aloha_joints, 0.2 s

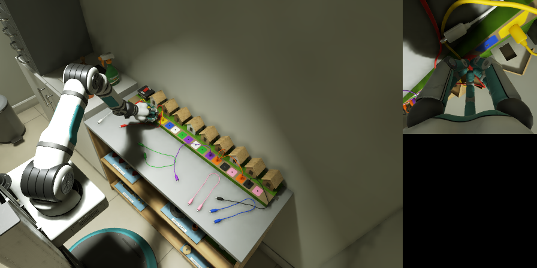R joints -34 64 90 70 -34 -34, 702 274 53, 74 -13 -66, 65 -11 75, 13, tips 0 -13 147, 13 -4 147, 8 13 147, -8 13 147, -13 -4 147. Torso joints 774. Base. Camera 17 -603 1203, 51 39 -77, 66 -75 6
[-0.589, 1.110, 1.568, 1.215, -0.585, -0.592, 0.08, 0.000, -0.013, 0.147, 0.013, -0.004, 0.147, 0.008, 0.013, 0.147, -0.008, 0.013, 0.147, -0.013, -0.004, 0.147, 0.774, 0.000, 0.000, 0.000]

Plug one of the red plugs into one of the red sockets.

[-0.586, 1.121, 1.558, 1.229, -0.572, -0.608, 0.00, 0.000, -0.014, 0.147, 0.013, -0.004, 0.147, 0.000, 0.005, 0.141, 0.001, 0.004, 0.140, -0.013, -0.004, 0.147, 0.774, 0.000, 0.000, 0.000]
